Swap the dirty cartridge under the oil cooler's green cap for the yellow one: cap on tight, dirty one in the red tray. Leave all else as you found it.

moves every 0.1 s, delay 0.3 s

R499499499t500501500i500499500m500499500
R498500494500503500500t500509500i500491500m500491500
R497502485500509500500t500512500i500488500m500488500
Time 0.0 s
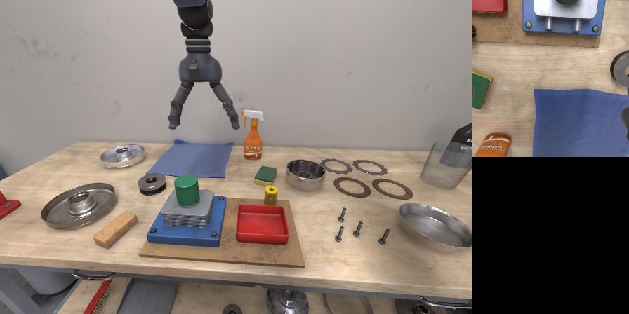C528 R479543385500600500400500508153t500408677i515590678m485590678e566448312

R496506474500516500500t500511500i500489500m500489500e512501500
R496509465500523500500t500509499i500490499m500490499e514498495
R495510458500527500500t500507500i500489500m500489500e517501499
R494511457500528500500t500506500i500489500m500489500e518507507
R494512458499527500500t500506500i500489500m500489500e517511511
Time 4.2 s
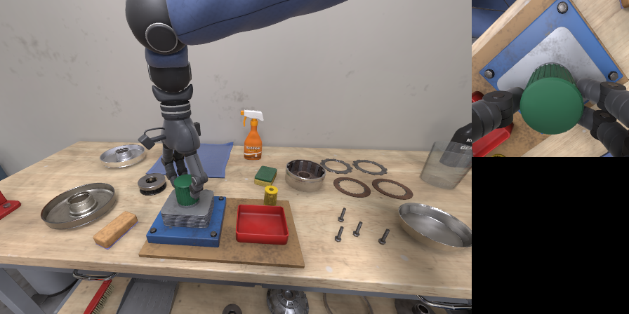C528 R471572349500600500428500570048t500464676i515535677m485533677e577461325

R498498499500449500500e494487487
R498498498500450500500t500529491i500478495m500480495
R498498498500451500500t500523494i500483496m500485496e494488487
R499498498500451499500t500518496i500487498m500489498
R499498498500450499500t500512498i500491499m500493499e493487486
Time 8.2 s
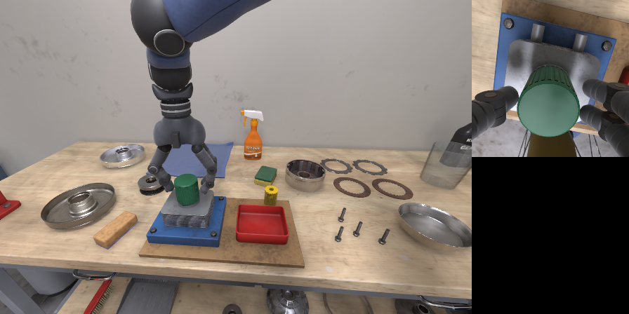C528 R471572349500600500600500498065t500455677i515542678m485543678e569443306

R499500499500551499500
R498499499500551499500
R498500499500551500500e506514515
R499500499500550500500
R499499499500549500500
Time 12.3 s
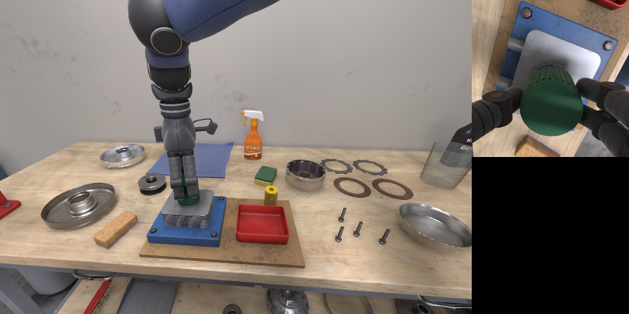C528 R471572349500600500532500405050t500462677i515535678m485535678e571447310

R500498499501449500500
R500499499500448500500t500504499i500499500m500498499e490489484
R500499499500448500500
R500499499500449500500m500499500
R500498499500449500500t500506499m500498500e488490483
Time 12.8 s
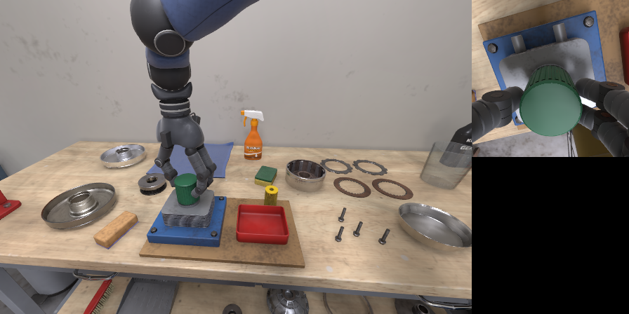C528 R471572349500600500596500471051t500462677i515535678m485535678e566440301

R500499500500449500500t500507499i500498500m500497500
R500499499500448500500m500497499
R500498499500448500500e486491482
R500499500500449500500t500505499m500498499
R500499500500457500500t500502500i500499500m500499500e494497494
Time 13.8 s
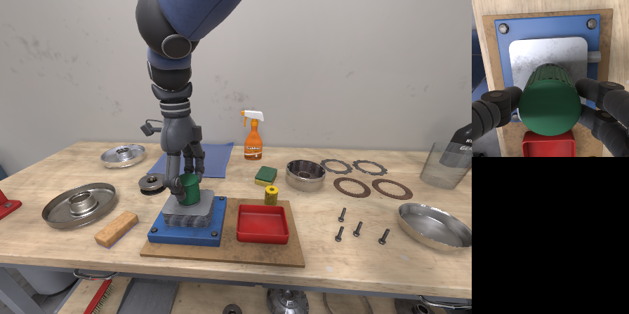C528 R471572349500600500515500599053t500460677i515535678m485535678e556432288

R499499499500539500500t500497500
R499499499500547500500t500499500
R499500499500550500500e509511518
R498499499500551499500
R498499499500551499500
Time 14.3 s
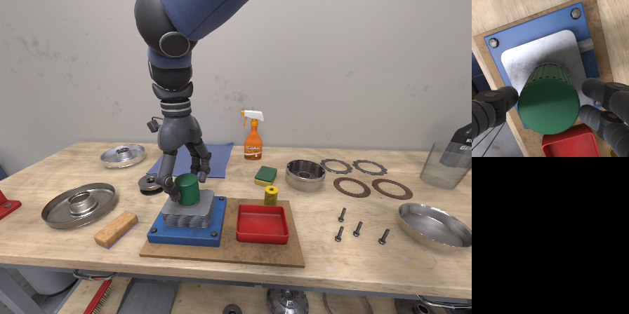C528 R471571349499600500552500585065t500455677i515542678m485542678e562436294

R498499499500551500500
R499500499500551500500e510512517
R499500498500551500500
R499499498501551499500
R499499499500551499500e506513516
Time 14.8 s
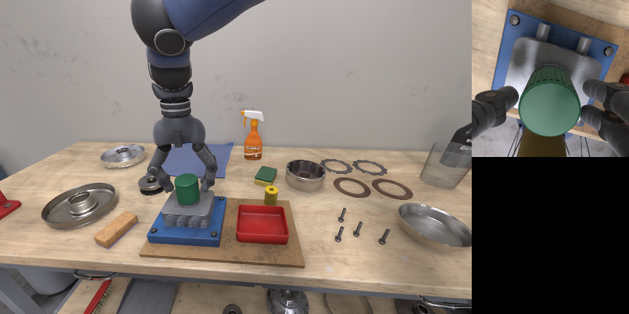C528 R471571349499600500600501507066t500455677i515543678m485543678e568442304

R499499499500552500500
R499500499500552500500e506513516
R499500499500551500500
R498499499500550499500
R498499499500550499500e503513514
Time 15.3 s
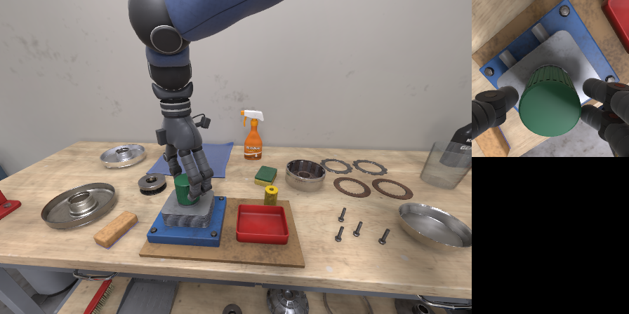C528 R471571349499600500564500423066t500455677i515543678m485543678e573448312

R498499499500549500500
R499499499500549500500e505513513
R500500499500549500500e502509510
R499500499500547499500e500504505
R498499499500544499500
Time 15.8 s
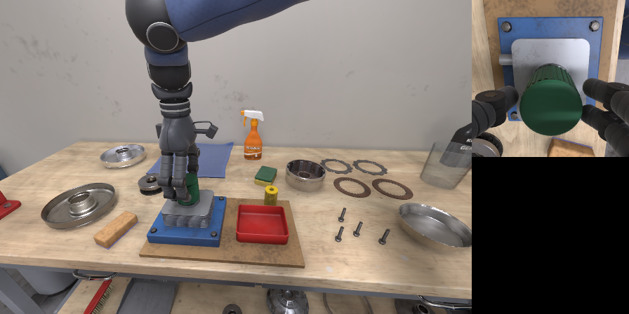C528 R471571349499600500477500403066t500455677i515543678m485543678e575455319

R498499499500544500500e502510509
R499499499500547500500
R500499499500548500500
R499500499500549500500e502513512
R498500499500548499500
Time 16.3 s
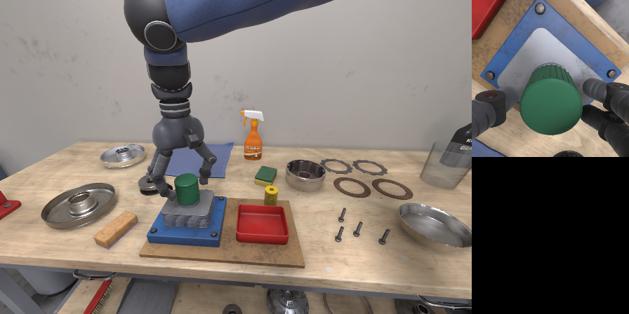C528 R471571349500600500411500454066t500455677i515543678m485543678e577459323

R498499498500541499500e499500500
R499499498500531500500t500503500i500497500m500498500e499492493
R499498498501519500500t500505500i500495500m500495500
R499499499500510500500t500505500i500495500
R499500500500504500500t500506500i500495500m500495500
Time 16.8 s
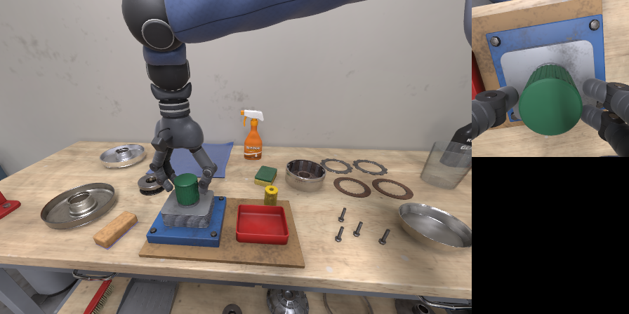C528 R471571349500600500406500534066t500455677i515543678m485543678e577464327

Rt500502500i500499500m500499500
Rt500510498i500493499m500493499
Rt500516496i500488498m500488498
R499499499500499500500t500517495i500488497
R499499500500488500500t500509497i500494498m500496499
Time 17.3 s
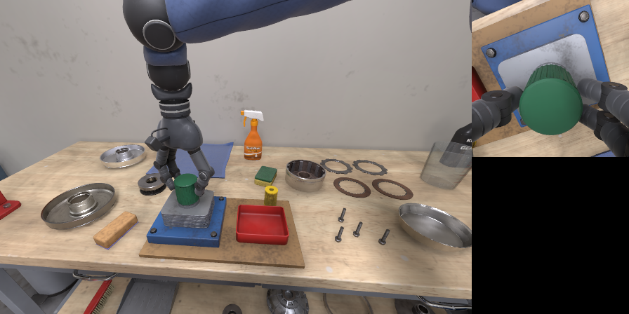C528 R471572349500600500412500547054t500461677i515537678m485538678e577462326

R499499499500473500500t500505499i500497499m500499500e498493493
R498498499500461500500t500503500i500498500m500500499
R498498499500454500500i500497500m500499500e496489489
R499499499500451500500t500505499m500498500
R499499499500451500500t500506498i500496499e496488488
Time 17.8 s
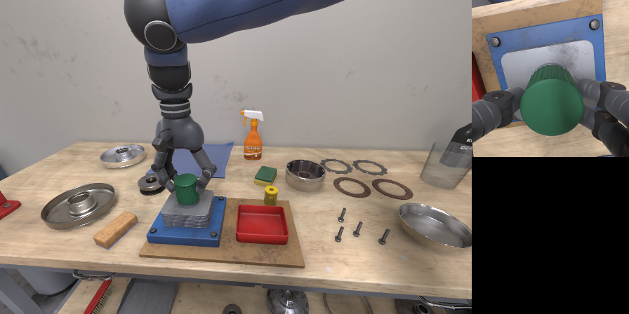C528 R471572349500600500403500523050t500463676i515536678m485535678e577461325

R499499499500450500500t500507499i500494499m500496500
R499498499500450500500t500506499
R499499499500451500500i500495499e495489488
R499499499500450500500i500496499m500497499
R499498498500449500500t500504499i500497499m500498499e493487485
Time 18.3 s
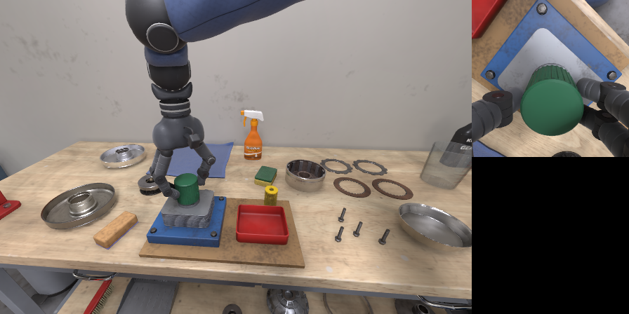C528 R471571349500600500422500437050t500463677i515536678m485535678e575454319

R499499499500449500500i500497500m500499500
R500499499501449500500t500504499
R500498499500448500500t500505499m500498500e493488485
R500499499500448500500i500496499
R499499499500449500500e491488484
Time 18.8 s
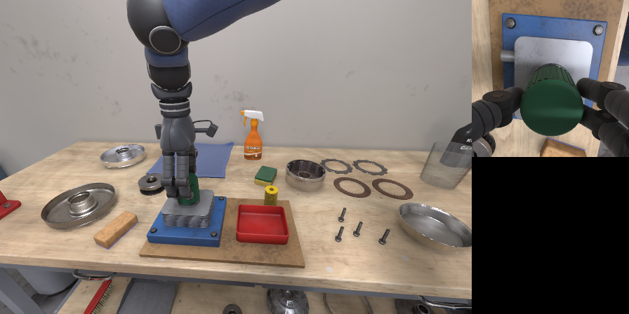C528 R470571349500600500503500400051t500463677i515536678m485535678e572448311

R500499499500449500500i500497499
R500498499500449500500t500504499
R500499499500449500500e490489483
R500499499500448500500t500505499
R500498499501448500500t500507499
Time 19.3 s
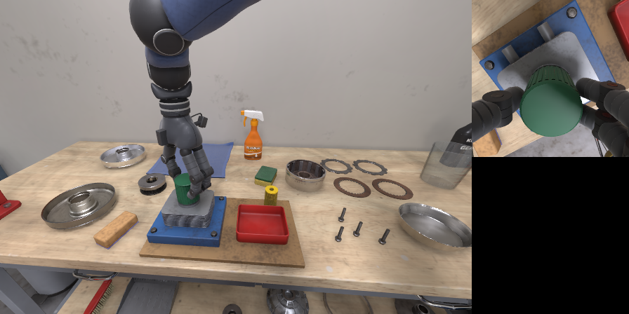C528 R471571349500600499588500453051t500462677i515535678m485536678e566440301

R500498499500449500500i500497499m500497499e489490483
R500499499500449500500
R500499499500448500500i500497500e486490483
R500498499500448500500i500498500
R500499500500449500500
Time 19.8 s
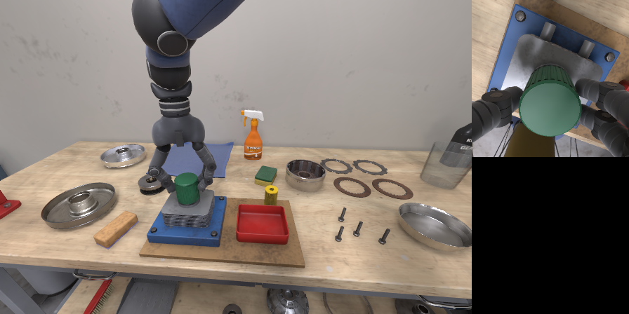C528 R471571349500600500593500536051t500462677i515534678m485535678e561435293

R500499500500453500500t500504499i500499500m500499500
R500499500500462500500t500501500e500501500
R500499500500474500500t500498500i500501500m500501500e510506512
R500499500500487500500t500497500i500503500m500503500e512507515
R500499500500501500500t500496500i500504500m500504500
